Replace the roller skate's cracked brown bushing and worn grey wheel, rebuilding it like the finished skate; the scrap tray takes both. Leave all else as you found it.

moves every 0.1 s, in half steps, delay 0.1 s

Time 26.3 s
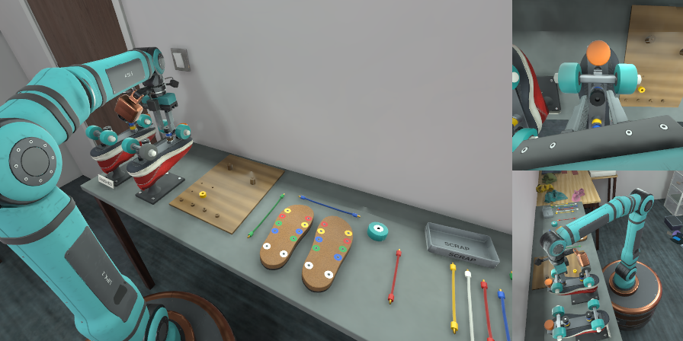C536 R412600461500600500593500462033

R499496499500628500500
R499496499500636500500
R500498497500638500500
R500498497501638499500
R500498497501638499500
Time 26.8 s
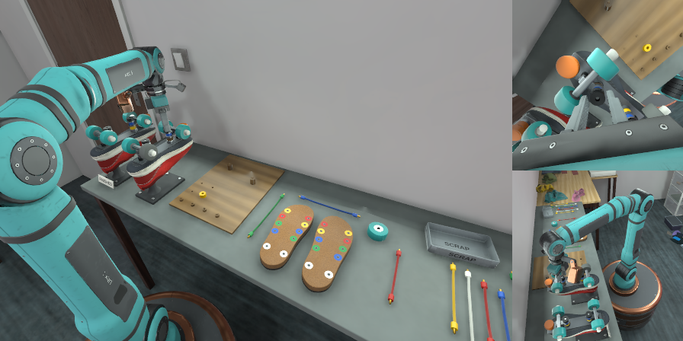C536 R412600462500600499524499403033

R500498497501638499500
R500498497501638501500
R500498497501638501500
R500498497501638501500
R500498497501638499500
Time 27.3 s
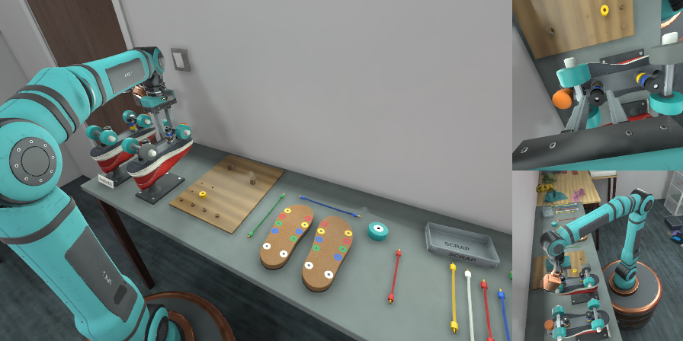C536 R412600461499600500433499426033

R501498499501638499500
R501498499501638499500
R500498497500638500500
R500498497500640500500
R500498497500640500500
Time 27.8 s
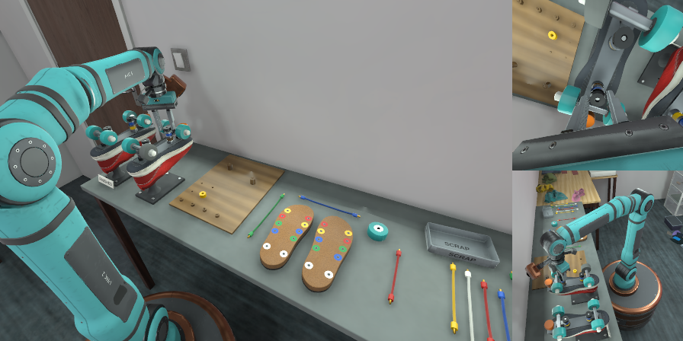C536 R412600461500600500401500514033

R500498497500638500500
R500498497500638500500
R499498499500638500500
R500498500499638499500
R500498500499638499500
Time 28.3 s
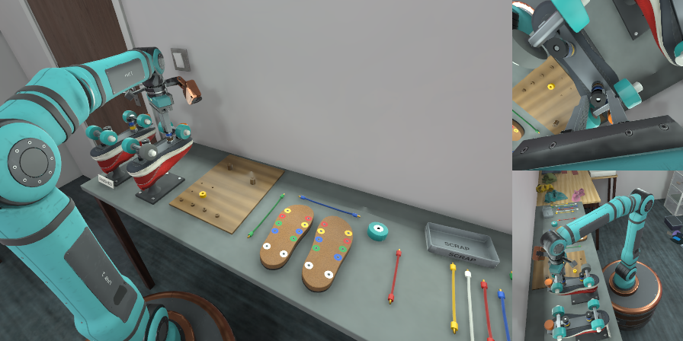C536 R412600461500600501457499590033

R501498499500638500500
R500498497500638500500
R500498497500638500500
R500498497500638500500
R500500497500638500500
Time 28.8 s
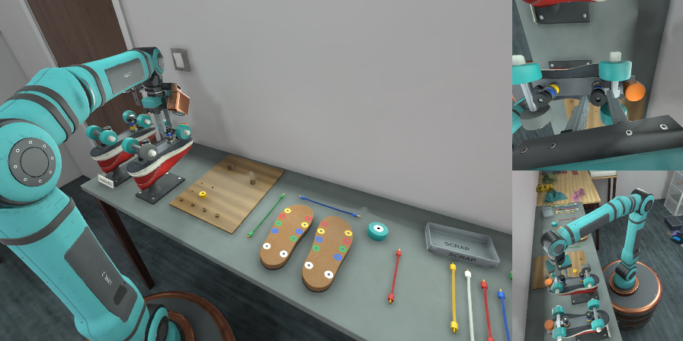C536 R412600462500600500551500586033

R500498497500614500500
R500498497499574501500
hold
hold
R500498497500500500467
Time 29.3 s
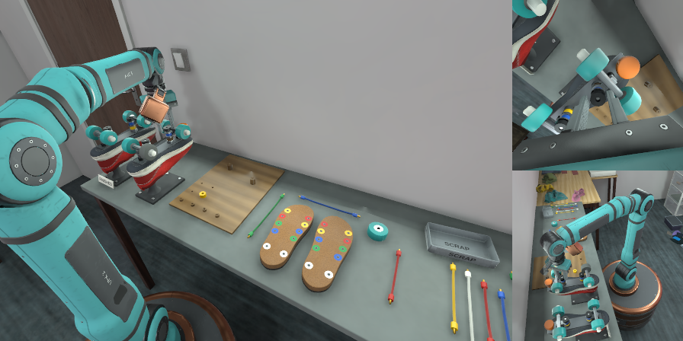C536 R412600461500600499587500549033

hold
hold
hold
R500498497500476500500
R500498497500434500500
R499498499500394500500
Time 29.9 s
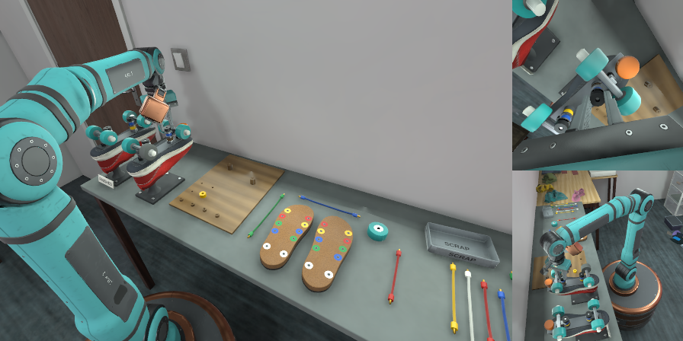C536 R412600462500600500584500554024

R499498499500372500500
R499498499500364500500
R497496497500362500500
R497496497500360500500
R499496496500360500500
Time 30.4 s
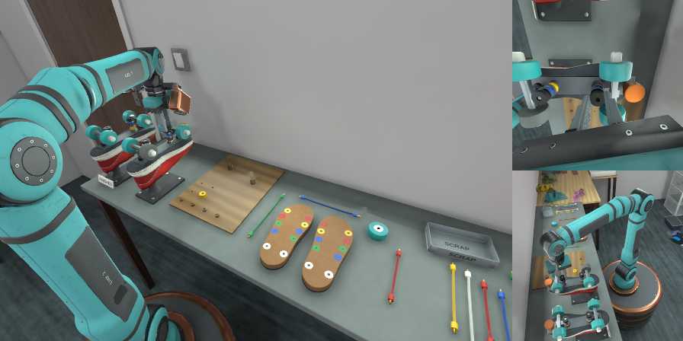C536 R412600462501600500511500599024

R499496496500360500500
R499496496500360500500
R499496496500360500500
R499496496499360501500
R499496496499360501500
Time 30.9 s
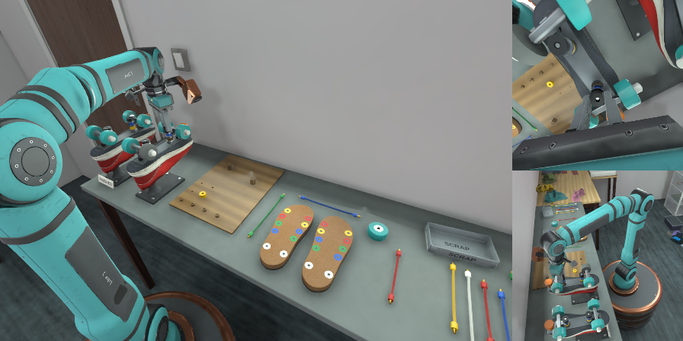C536 R412600462501600500423500564024

R499496496499360501500
R499496496500360500500
R499496496500362500500
R499496496499362501500
R499496496499360501500
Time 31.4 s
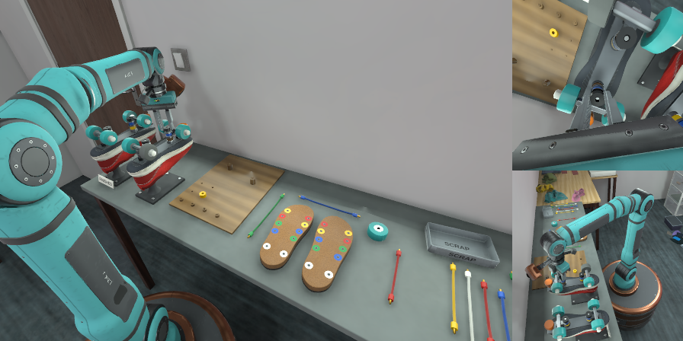C536 R412600462500600501404500472024

R499494496499360501500
R500494494500360500500
R500494494500360500500
R500494494500360500500
R502494496499362499500
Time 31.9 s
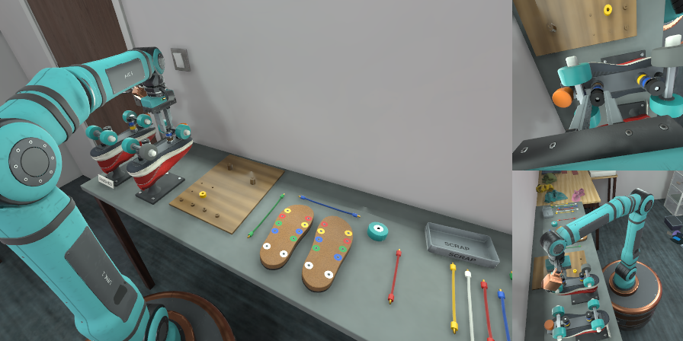C536 R412600462500600500470500405024

R502494496499362499500
R500494497499362499500
R500494497500360500500
R500494497500362500500
R500494497500362500500
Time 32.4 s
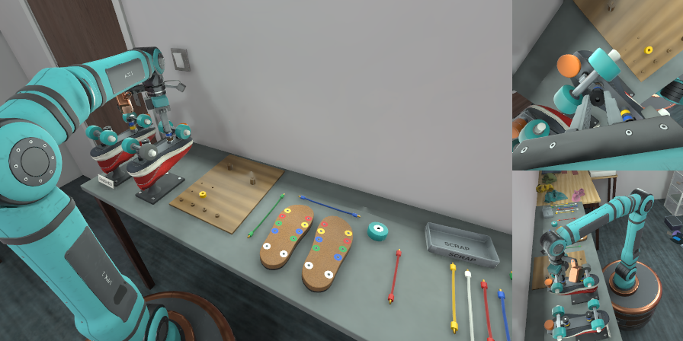C536 R412600462500600500563500422024

R500494497499386499500
R500494497499426499500
hold
hold
hold
